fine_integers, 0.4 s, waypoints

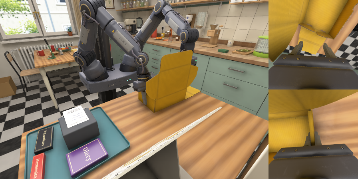R 519 -49 28, 22 -2 -97, -8 -100 0, 9. L 538 212 110, 0 2 -100, -97 -22 0, 73. Base. Camera 947 -425 419, -72 50 -49, 58 81 -2
51906,-4880,2785,31064,-1264,3522,925,53754,21175,10976,-24479,19473,148,7298,0,0,0

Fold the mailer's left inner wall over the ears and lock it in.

51836,-4762,2268,31103,-1276,3472,681,54461,26911,9721,-28085,13347,211,3298,3,-10,-5
